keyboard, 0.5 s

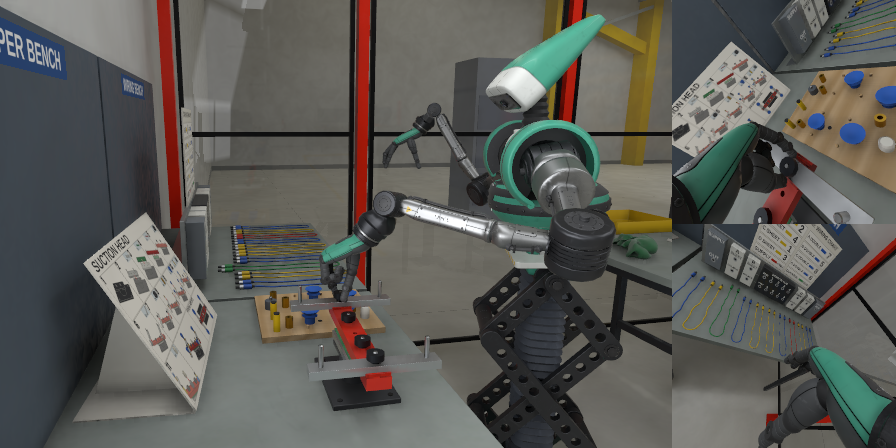R 240 159 1815, 0 100 0, -98 0 18, 96, tips 15 -12 123, 21 106 124, 4 106 125, -13 107 122, -28 104 102. L 10 351 993, -1 100 0, 95 1 -30, 4, tips -1 -34 124, 31 -62 126, 6 -43 70, -10 -41 62, -22 -40 56. Base. Camera 463, 0 20 98, 100 -1 0

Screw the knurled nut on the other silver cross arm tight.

L> f1 z14 thumb 19 9 0 index -17 -8 0
